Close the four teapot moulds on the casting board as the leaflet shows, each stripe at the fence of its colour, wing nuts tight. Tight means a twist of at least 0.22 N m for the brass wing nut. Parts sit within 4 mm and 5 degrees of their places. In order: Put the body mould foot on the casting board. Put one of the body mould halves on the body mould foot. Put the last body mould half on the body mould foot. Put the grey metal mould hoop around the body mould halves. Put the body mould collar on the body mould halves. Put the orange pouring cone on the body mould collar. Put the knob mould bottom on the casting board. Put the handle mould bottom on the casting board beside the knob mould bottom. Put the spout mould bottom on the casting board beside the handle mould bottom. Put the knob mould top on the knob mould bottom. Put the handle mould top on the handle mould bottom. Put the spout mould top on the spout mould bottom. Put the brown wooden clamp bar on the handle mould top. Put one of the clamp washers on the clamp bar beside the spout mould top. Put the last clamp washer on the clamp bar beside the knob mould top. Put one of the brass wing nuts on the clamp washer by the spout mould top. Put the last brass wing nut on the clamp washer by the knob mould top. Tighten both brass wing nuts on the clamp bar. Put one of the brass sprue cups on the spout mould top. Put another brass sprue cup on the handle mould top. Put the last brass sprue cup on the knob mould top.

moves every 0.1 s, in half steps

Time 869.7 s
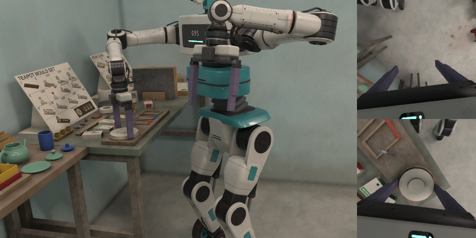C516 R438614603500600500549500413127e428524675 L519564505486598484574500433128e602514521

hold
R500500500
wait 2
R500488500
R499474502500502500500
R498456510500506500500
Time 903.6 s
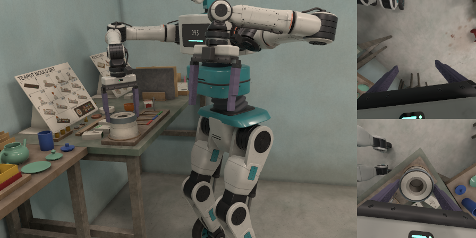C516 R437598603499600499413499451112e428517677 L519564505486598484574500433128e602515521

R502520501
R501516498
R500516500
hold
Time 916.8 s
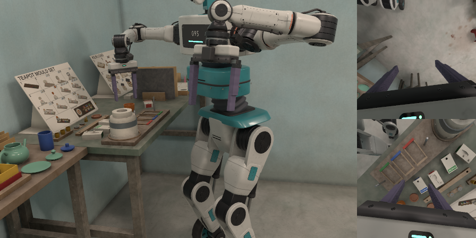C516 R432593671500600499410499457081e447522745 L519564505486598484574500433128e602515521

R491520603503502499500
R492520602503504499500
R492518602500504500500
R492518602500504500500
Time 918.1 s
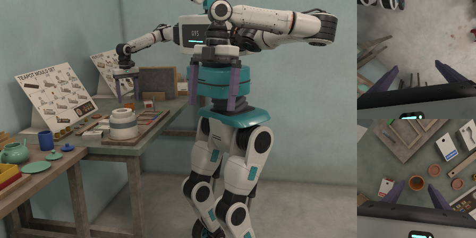C516 R428606713500600500408500460081e480525766 L519564505486598484574500433128e602515521

R501506498
R501514498
R500524500
R500530500
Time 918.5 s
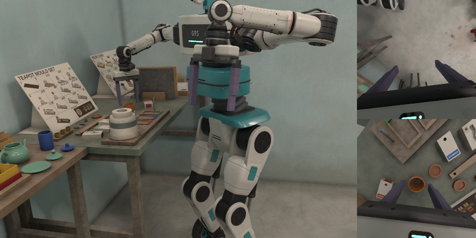C516 R428610713500600500408500460081e479524766 L519564505486598484574500433128e602515521

R500528500
R500518500
R500508500
hold
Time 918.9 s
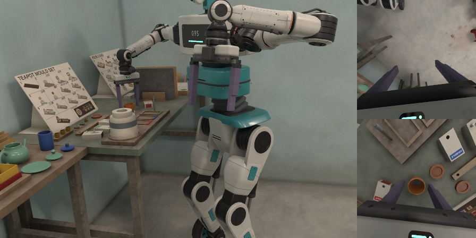C516 R428614713500600500408500460081e478524766 L519564505486598484574500433128e602515521

hold
R500500500502500501460
R500500500502500501460
R500500500500500500460
hold
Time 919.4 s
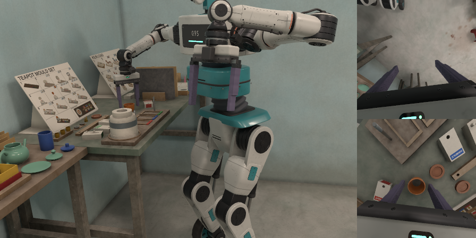C516 R428614713500600500408500460077e477524766 L519564505486598484574500433128e602515521

R500500500500500500460
R500500500500500500460
R500500500500500500490
R500500500500500500490
R500500500500500500490
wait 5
R500488500
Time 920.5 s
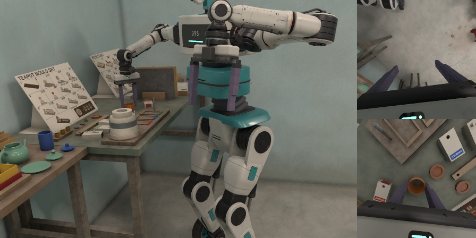C516 R428614713500600500408500460056e477524765 L519564505486598484574500433128e602515521

R500472500
R501448498
R501428492e508508501
R502424467e485510494
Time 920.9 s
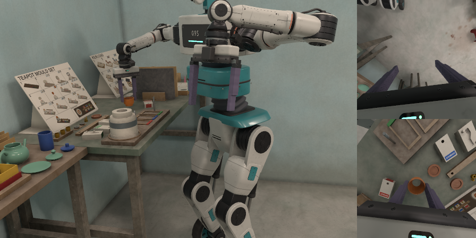C516 R428603712499600500408499460056e480525766 L519564505486598484574500433128e602515521

R506430440
R508450417501498498500
R507470402501496498500
R507480396
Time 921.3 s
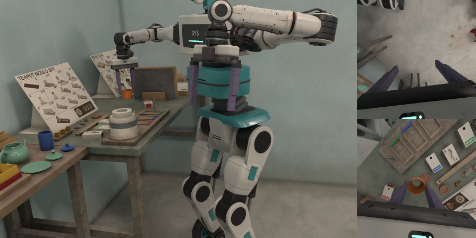C516 R430592696500600501409500459056e466524761 L519564505486598484574500433128e602515521

R510482395498498499500
R510480395497496501500
R509480397
R507482396498498499500e424478413
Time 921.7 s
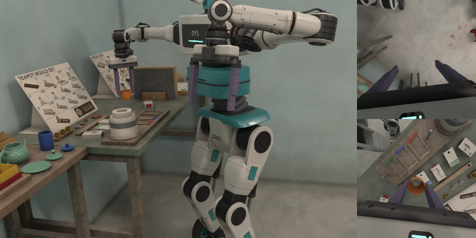C516 R432587673499600501410500457056e447521746 L519564505486598484574500433128e602515521

R507482396498496499500e431478412
R507480396e439480402
R510482395500498500500
R507480396500498500500
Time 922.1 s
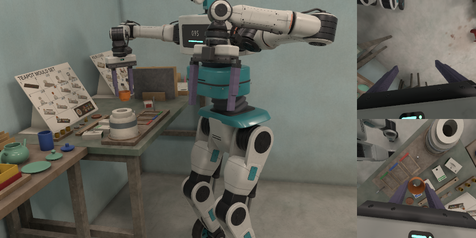C516 R434583650500600502410500456056e433516724 L519564505486598484574500433128e602515521

R507480396498496499500
R509482397497496501500
R509482397
R507486396497498501500e491484398
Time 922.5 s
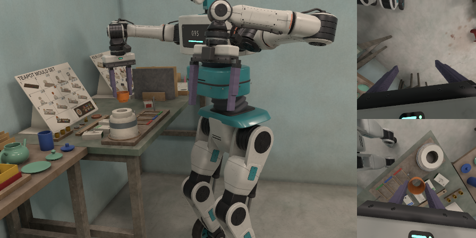C516 R436579627500600502411501454056e427514701 L519564505486598484574500433128e602515521

R507492396497496501500
R506496404
R506500417497498501500
R503508446
